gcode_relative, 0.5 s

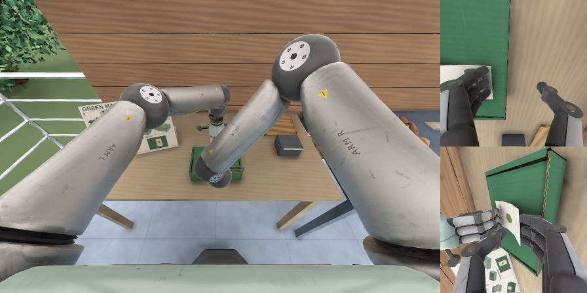R 523 5 900, 70 1 -71, -71 -1 -70, 24, tips 0 -21 145, 23 19 147, 0 21 147, -23 19 147. L 669 14 880, 6 0 -100, 100 1 6, 85, tips 0 52 145, 23 -51 146, 0 -51 146, -23 -50 146. Base. Head 0 49. Camera 131 1 1461, 66 0 -75, 0 -100 0

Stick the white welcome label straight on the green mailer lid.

T1 G91 G1 X4.7 Y-0.6 Z1.1 A-0.1 B14.4 C-0.1 S22.5
T2 G91 G1 X0.2 Y0.1 Z-0.2 A0.0 B0.0 C0.0 S82.8
T2 M100 (middle) 0.0 0.9 0.6
